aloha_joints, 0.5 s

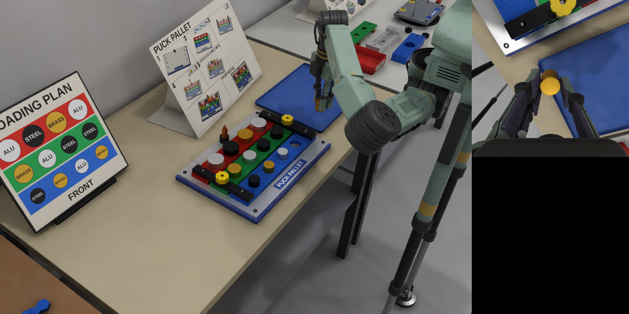R joints -93 102 62 138 60 98 63, 490 96 105, 0 -1 -100, 92 -39 0, 29. Torso joints 617. Base. Camera -58 1260 985, 45 -61 -66, -80 -60 1
[-1.622, 1.788, 1.079, 2.400, 1.054, 1.718, 1.099, 0.24, 0.617, 0.000, 0.000, 0.000]

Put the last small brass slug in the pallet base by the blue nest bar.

[-1.870, 1.801, 1.174, 2.261, 1.136, 1.716, 1.504, 0.16, 0.617, 0.000, 0.000, 0.000]
